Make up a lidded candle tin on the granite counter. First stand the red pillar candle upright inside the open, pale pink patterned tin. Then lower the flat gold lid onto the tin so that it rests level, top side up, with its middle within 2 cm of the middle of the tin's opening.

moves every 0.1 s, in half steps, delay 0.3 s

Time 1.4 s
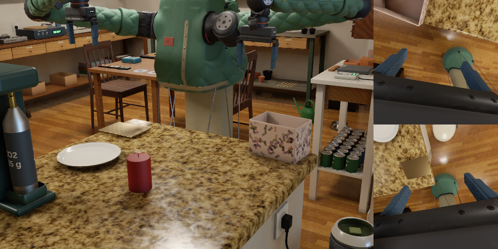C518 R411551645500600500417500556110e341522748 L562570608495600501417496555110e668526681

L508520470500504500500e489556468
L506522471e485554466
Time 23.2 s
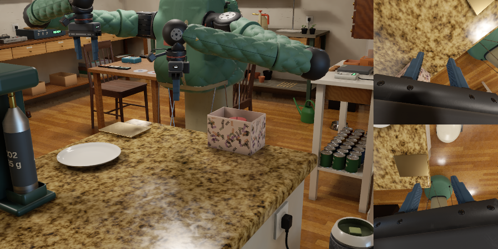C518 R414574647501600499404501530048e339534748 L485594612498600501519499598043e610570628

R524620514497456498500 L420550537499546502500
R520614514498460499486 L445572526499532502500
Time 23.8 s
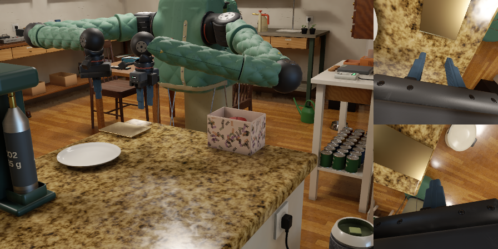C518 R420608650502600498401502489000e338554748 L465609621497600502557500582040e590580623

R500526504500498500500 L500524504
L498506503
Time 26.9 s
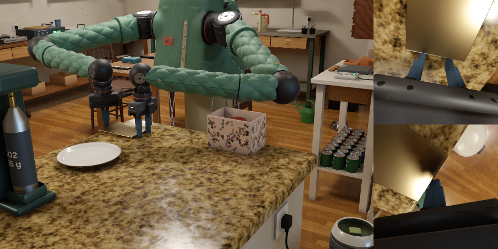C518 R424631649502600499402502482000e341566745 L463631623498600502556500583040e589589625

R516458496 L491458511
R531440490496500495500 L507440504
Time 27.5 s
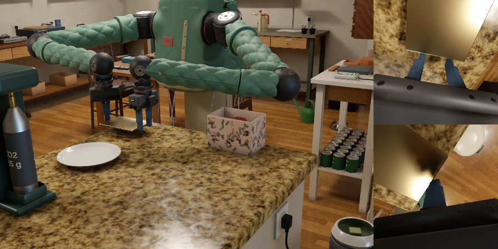C518 R428622647502600499402501482000e342561741 L466621622499600501556500583040e592585624

R585444462493498491500 L563446477
R585444462493500491500 L562444478
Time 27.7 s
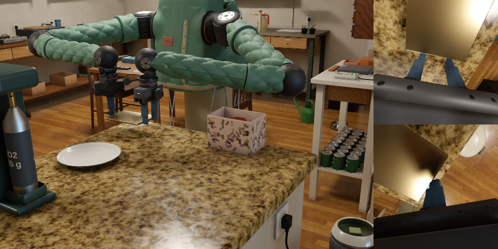C518 R435616644503600498402502482000e346559736 L473616618499600501557500582040e598581626

R584446464493500491500e552486443 L562448478
R587448463493500491500e559486439 L564450478
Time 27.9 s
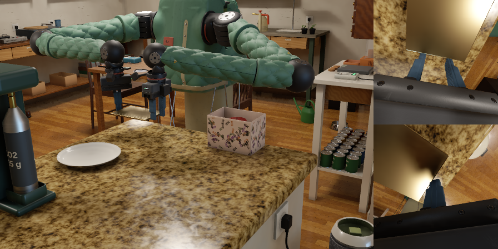C518 R444609639505600497402504482000e350557731 L482609614498600501557500582040e605577627

R592452462493498491500e561488441 L568454475
R596460459493500491500e566496439 L572460473
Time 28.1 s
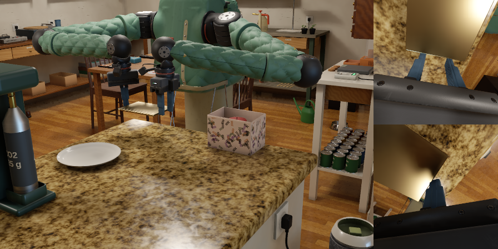C518 R450606637506600496402505482000e355555726 L488606611498600501557500582040e611573629

R593466460493500491500 L570468472e549482527
R592472459493500491500 L571474470e550478529
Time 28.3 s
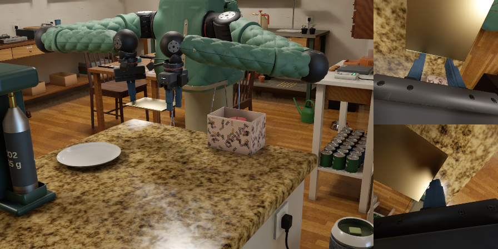C518 R460600632508600495402506482000e360552720 L498600606498600501557500582040e618570632

R594478458494498490500 L573480471e549480531
R599486458494498490500 L577488471e550484534
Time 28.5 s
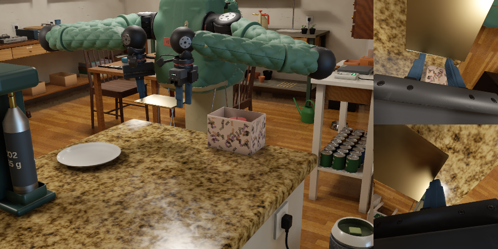C518 R467598629508599494402507482000e366550715 L504598603498600501557500582040e624568636

R599490458493500491500e582520448 L576492470e550482534
R599492458493500491500 L578494470
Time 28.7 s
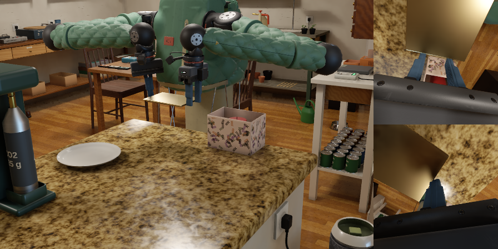C518 R477596623511599493402509482000e373550710 L515596598498600502557500582040e630565639

R599496458493500491500 L578496470
R597494457492500490500 L576494470
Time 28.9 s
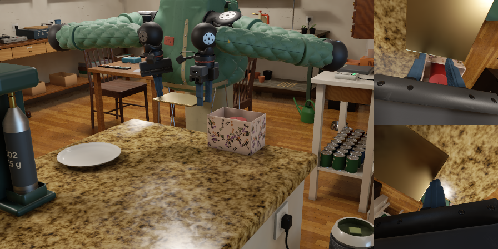C518 R486596619512599492402511482000e379550705 L524596594498600502557500582040e637562644

R596496459492500490500 L576496470
R596496459493500491500 L574496469
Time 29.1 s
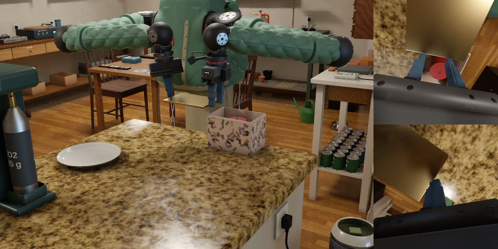C518 R493596616513599491402512482000e387551700 L531596590498600502557500582040e642560648

R596494459493498491500 L574496469
R596496459493498491500 L574498469
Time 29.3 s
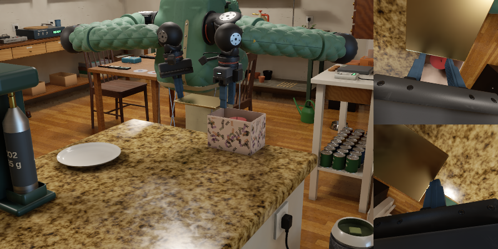C518 R502596612515598489403513482000e394551697 L540596586498600502557500582040e647558652

R589500464493500491500 L566502474
R569510473 L547512484501502503500
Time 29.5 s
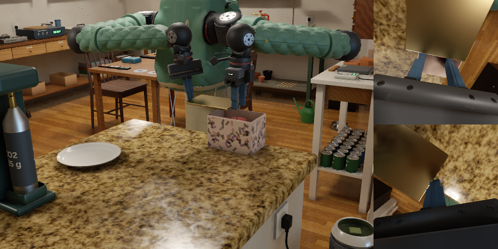C518 R511596607517598489403514482000e403551693 L548596582498600502557500582040e651556656

R547516484 L525518494
R524512491 L503512502
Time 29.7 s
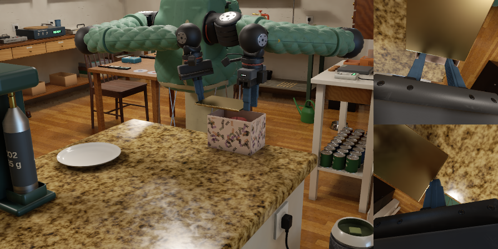C518 R519596603518598488403516482000e410552690 L556596578498600502557500582040e654555659

R514502496 L491502507
R510496499496500495500 L488498509
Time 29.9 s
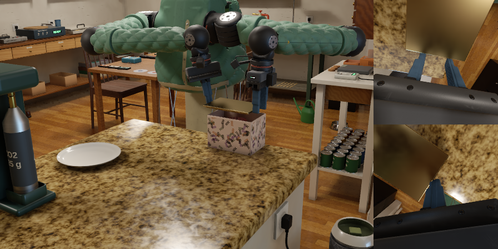C518 R523598602518597487403516482000e414553689 L561599576498600501557500582040e655554660

hold
R512498500 L491498511
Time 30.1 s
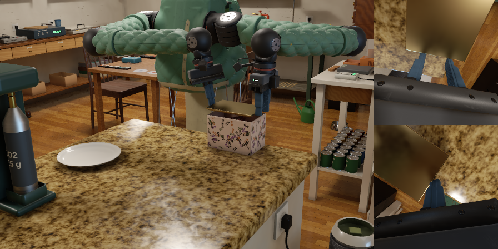C518 R524599601519597487403516482000e415553689 L561599576498600501557500582040e655554661

R512506503 L492506514
R513512505 L491512516
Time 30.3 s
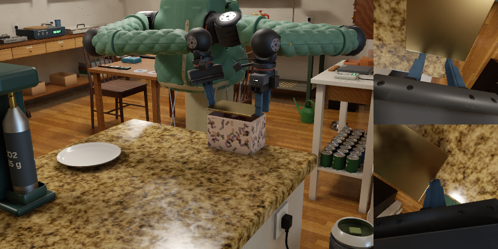C518 R524599601519597487403516482000e415553689 L561599576499600501557500582040e655554661

R513514505 L489514514502504504500
R512510503 L488512512
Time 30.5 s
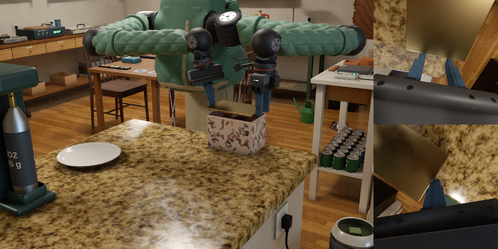C518 R524600602519597487403516482000e415553689 L562600576498600501557500582040e656554661

R509510501 L488510512
R510508499 L488508512
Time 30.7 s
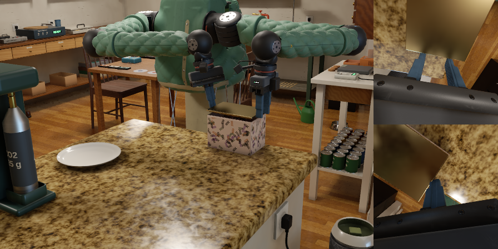C518 R525602602519597487403516482000e415554689 L562602576498600501557500582040e656554662

R510504499 L489504510
hold
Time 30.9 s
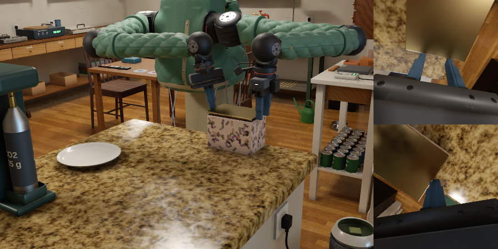C518 R525603602519597487403516482000e414555689 L562603576498600501557500582040e656554662

L488500509
R510498499498500496500
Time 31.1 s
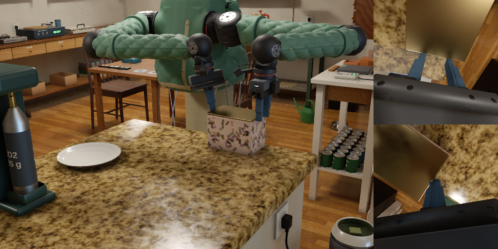C518 R525604602519597487403517482000e414556689 L562604576498600501557500582040e656554662

hold
R505498503 L494500506
R499498506 L498500503
R495498509 L504500500
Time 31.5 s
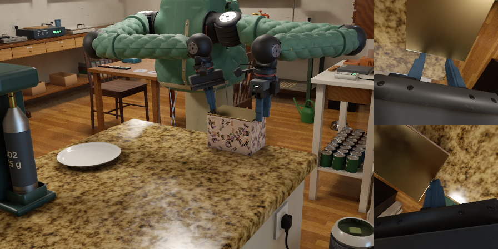C518 R525604602519597487403517482000e414556689 L562604576498600501557500582040e656554662

R488498512499502497500 L508496498
R483498513502514497500 L509482496
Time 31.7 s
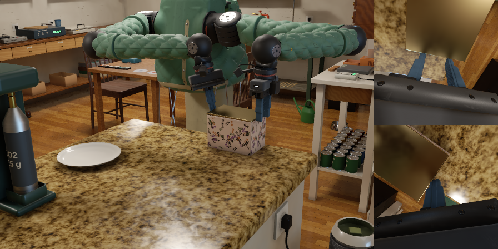C518 R525604603520597486403517482000e414556689 L562604576498600501558500582040e656554662

R481494512505528496500 L505466499500500500505
R477492515509542493500 L506448506
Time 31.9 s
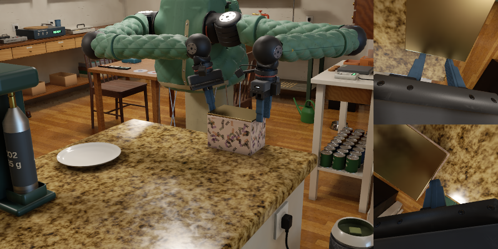C518 R524604603521597486403518482000e412556690 L563604576497600502558500581040e657554662

R473492514512554491510 L508436514500500500516
R474496517513562489508 L512426523
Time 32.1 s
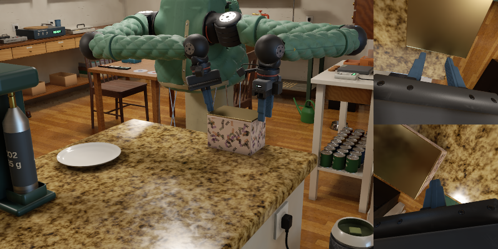C518 R522604604521597486402520492000e410557690 L564602575497600502558500581040e657553662

R479500516513562487513e487528506 L512424530500500500510
R482506515511562486500e490536506 L514428531
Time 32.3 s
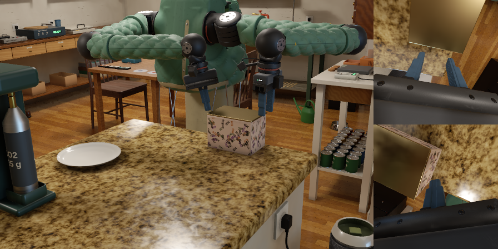C518 R519604605521597486403523511000e407557691 L565596576497600502558500581056e657552663

R486510515512560484515 L511434529500500500504
R486512512512560484500 L509448524
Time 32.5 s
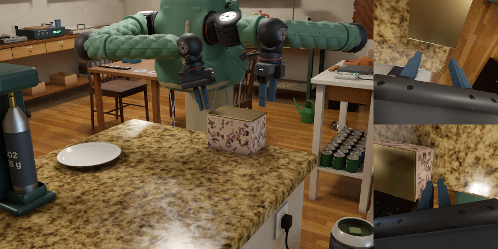C518 R517604607522596485410526534006e404558693 L566588579497600502558500581066e659551664

R488516512511560481508 L508464518
R493516508512560479500 L503478511
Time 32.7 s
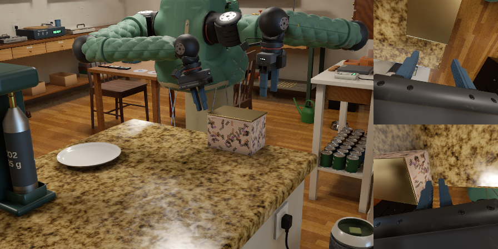C518 R515605608524596484421529554021e401562694 L567581582497600502558500581070e660549666

R494518506511560477508
R501518503511556474500
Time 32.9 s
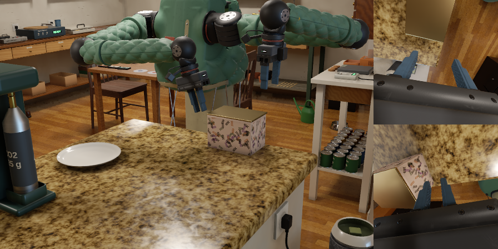C518 R514607609526595482436531570029e399565695 L568578583497600502558500581070e660548667

R503520502511554474508
R505520499512554472500
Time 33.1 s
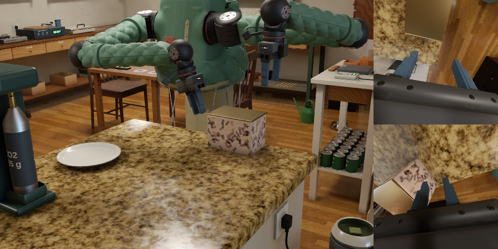C518 R514609609530593480456532584037e396569697 L568577584497600502558500581070e661548667

R509522496511552469507
R513522494509550468500
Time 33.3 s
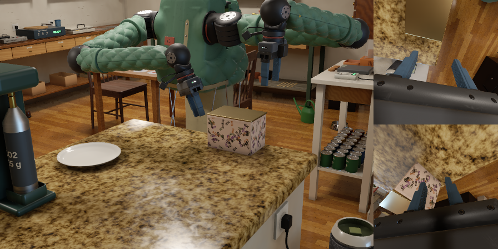C518 R514611609535591478476532592045e395574699 L568577584497600502558500581070e661548667

R517522491511548465506
R520518489512546463500
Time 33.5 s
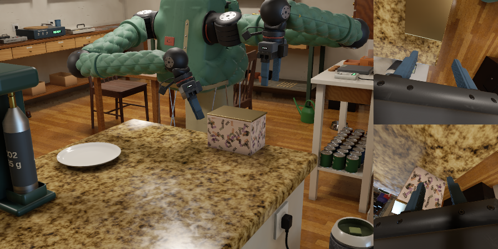C518 R515615608541587473502528596052e393579700 L568577584497600502558500581070e661548667

R522518487511542462500
R524512486509540461500
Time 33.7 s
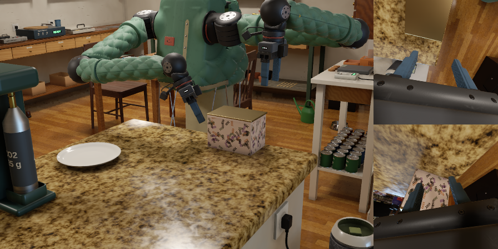C518 R517617607547583469522523595058e393586702 L568577584497600502558500581070e661548667

R523506485511536462500
R520500489508528467500
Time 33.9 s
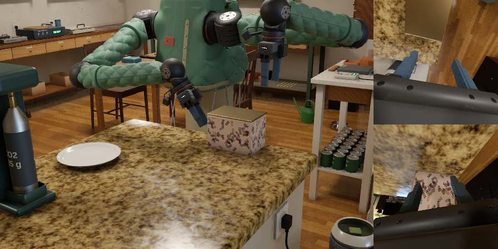C518 R519619606552579466535517592058e394594704 L568577584497600502558500581070e660548667

R514498492504520477503
R508498498501512487500
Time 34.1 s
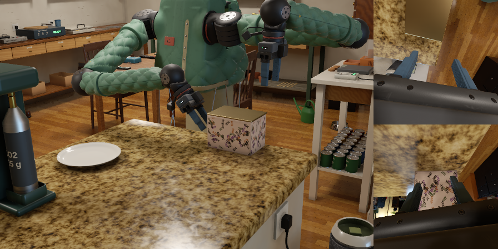C518 R521620604557573462549507587058e396601707 L568577584497600502558500581070e660548667

hold
hold
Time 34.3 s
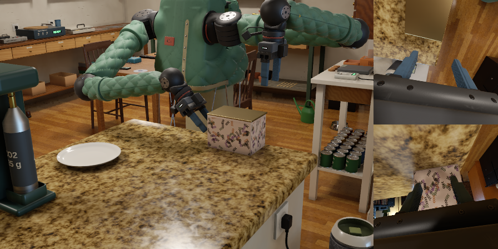C518 R523620602561567458557500582061e397606708 L568577584497600502558500581070e660548667

hold
hold
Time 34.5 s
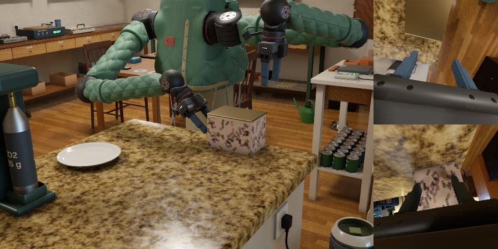C518 R524620602561567457557500582061e397607709 L568577584497600502558500581070e660548667

hold
R508496498
R517496491
R530496485
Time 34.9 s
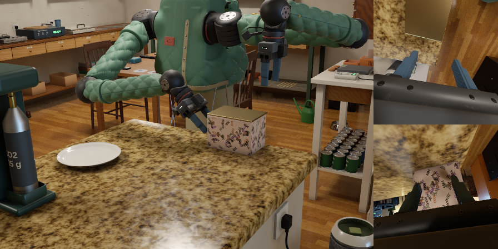C518 R524620602561567457557500582061e397607709 L568577584497600502558500581070e660548667

R537496480
R545496475
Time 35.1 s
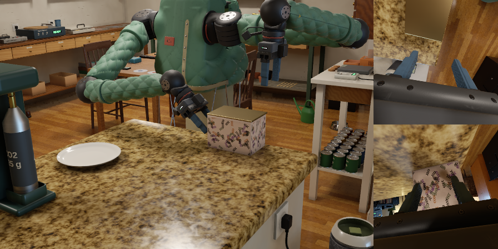C518 R525620601561567457557500582061e399607708 L568577584497600502558500581070e660548667

R544496473
R547496472
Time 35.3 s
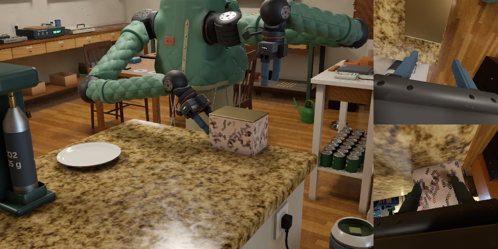C518 R530620598561567457557500582061e402606706 L568577584497600502558500581070e660548667

R547496472
R547496472
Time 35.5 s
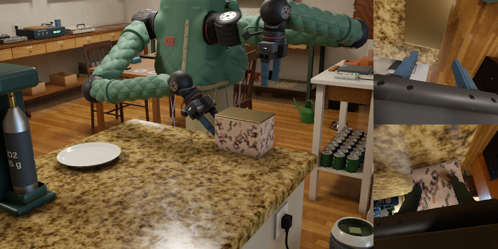C518 R534620595561567458557500582061e407605703 L568577583497600502558500581070e660548667

R544496473e569496478
R547496472
